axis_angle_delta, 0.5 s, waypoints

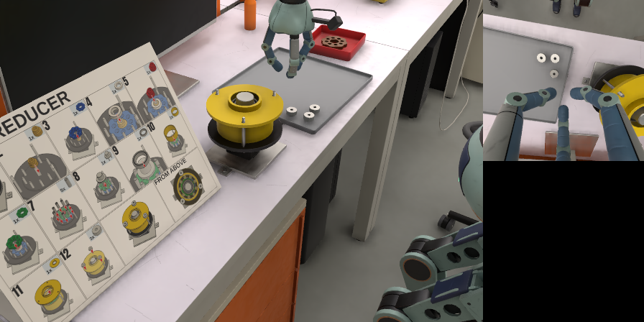R 441 27 137, 0 0 -100, 37 93 0, 26, tips 0 -21 145, 18 10 145, -18 10 145. Base. Camera -3 917 657, 42 -67 -61, -85 -53 0

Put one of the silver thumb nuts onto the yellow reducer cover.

position: -0.3 -2.7 -7.5; rotation: -0.04 -0.02 1.00 6.5; gripper: 3.4; thumb: 0.0 -0.4 0.1; index: 0.4 0.2 0.2; middle: -0.4 0.2 0.2
base: 0.0 0.0 0.0
